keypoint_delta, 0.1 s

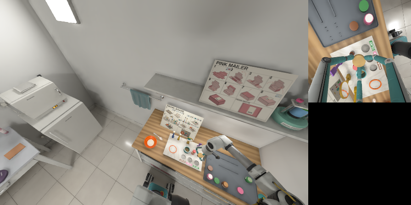R 417 1025 268, -1 100 0, -98 -1 -22, 37, tips 0 -27 199, 20 12 199, -22 12 200. Base. Camera 1165, 0 74 67, 100 1 0

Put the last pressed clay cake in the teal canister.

R445508550482501506516501497t500507499i490494497m510494497 B500500500
